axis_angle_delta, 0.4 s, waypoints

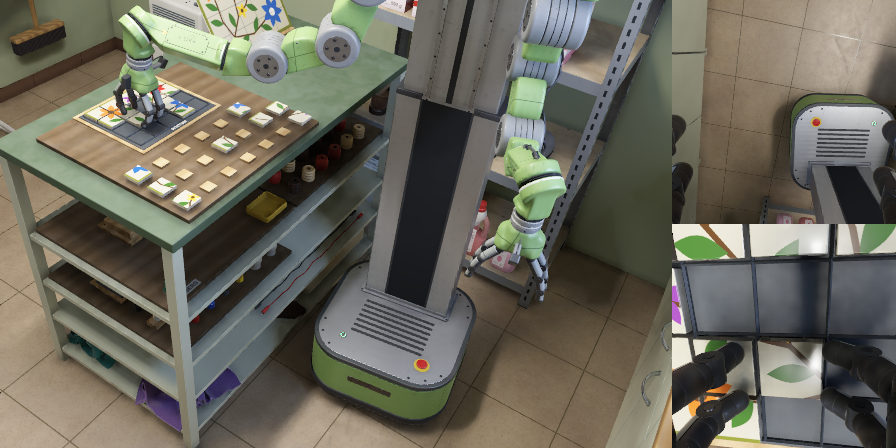R 229 -726 45, -2 -14 -99, 16 98 -14, 52, tips 18 -34 146, 18 34 147, -18 34 146, -18 -34 146. L 370 271 50, 0 0 -100, 0 -100 0, 126, tips 18 74 147, 18 -74 147, -18 -74 147, -18 74 147. Base. Camera 1449 265 1034, -71 -25 -66, -40 91 8

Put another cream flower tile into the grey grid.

right position: -0.4 2.3 2.0; rotation: 0.99 -0.12 -0.06 7.9; gripper: 5.2; thumb: 0.0 0.0 0.0; index: 0.0 0.0 0.0; middle: 0.0 0.0 0.0; ring: 0.0 0.0 0.0
left position: 0.0 0.0 0.0
base: 0.0 0.0 0.0
